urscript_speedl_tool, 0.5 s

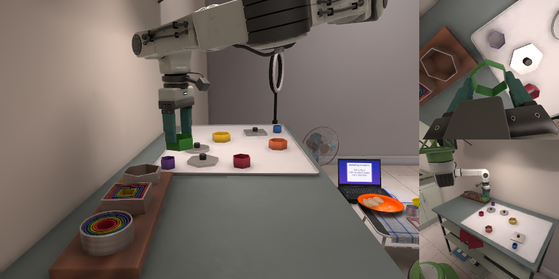R -86 174 753, 0 100 0, 45 0 90, 67. Base. Camera 289, -1 25 97, 100 3 0

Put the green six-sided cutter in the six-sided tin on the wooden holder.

speedl(in_tool([0.053, -0.197, 0.011, -0.01, 0.00, 0.10]), a=5)
rq_move(81)
set_base([0.000, 0.000, 0.000])
